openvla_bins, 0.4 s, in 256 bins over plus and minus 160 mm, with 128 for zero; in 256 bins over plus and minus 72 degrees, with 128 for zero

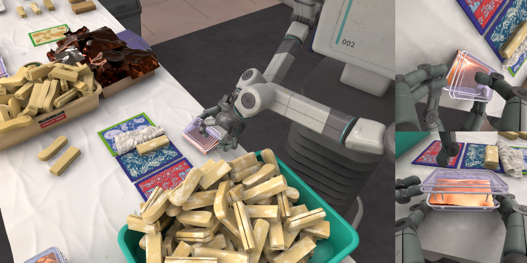R 44 3 1129, -64 76 -5, -70 -56 43, 108, tips 0 -61 147, 12 60 149, -12 68 147. L 47 32 1069, -49 53 69, -83 -53 -18, 40, tips 0 29 130, 12 -28 131, -12 -28 131. Camera 1641, 1 -69 -72

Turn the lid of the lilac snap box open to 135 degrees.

128 128 128 128 128 128 189 128 127 128 128 131 128 128 129 128 127 127 129 128 128 128 81 128 128 128 128 128 128 128 128 128
